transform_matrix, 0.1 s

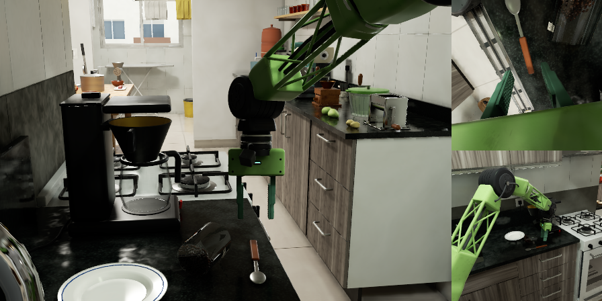R 885 -150 72, -11 13 -98, 75 67 0, 50. Base. Camera 323 553 428, 66 -72 -24, -74 -68 0
matrix: -0.656 0.746 -0.113 0.885 0.734 0.666 0.132 -0.150 0.173 0.004 -0.985 0.072; gripper: 0.050
base: 0.000 0.000 0.000

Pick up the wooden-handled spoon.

matrix: -0.656 0.746 -0.116 0.886 0.735 0.666 0.128 -0.150 0.173 -0.001 -0.985 0.069
